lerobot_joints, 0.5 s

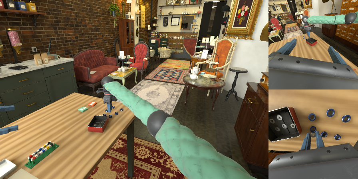R joints 75 6 -53 37 -128 97 -44, 1070 -95 64, 0 0 -100, 93 -38 -1, 18. L joints 28 57 -15 110 118 -49 115, 765 327 266, 44 -88 -16, -87 -37 -33, 110. Torso joints 604. Camera 145 -28 604, 89 -24 -39, -26 -96 0
{"right_j1.pos": 74.7, "right_j2.pos": 5.5, "right_j3.pos": -52.7, "right_j4.pos": 36.8, "right_j5.pos": -127.8, "right_j6.pos": 97.2, "right_j7.pos": -44.2, "right_grip.pos": 17, "left_j1.pos": 28.0, "left_j2.pos": 57.2, "left_j3.pos": -14.5, "left_j4.pos": 109.7, "left_j5.pos": 117.9, "left_j6.pos": -49.0, "left_j7.pos": 114.5, "left_grip.pos": 100, "t1.pos": 603.8}

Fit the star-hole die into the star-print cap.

{"right_j1.pos": 74.0, "right_j2.pos": 5.5, "right_j3.pos": -53.1, "right_j4.pos": 36.4, "right_j5.pos": -127.8, "right_j6.pos": 96.3, "right_j7.pos": -44.3, "right_grip.pos": 14, "left_j1.pos": 28.0, "left_j2.pos": 57.1, "left_j3.pos": -14.5, "left_j4.pos": 109.7, "left_j5.pos": 117.9, "left_j6.pos": -49.0, "left_j7.pos": 114.5, "left_grip.pos": 100, "t1.pos": 603.8}
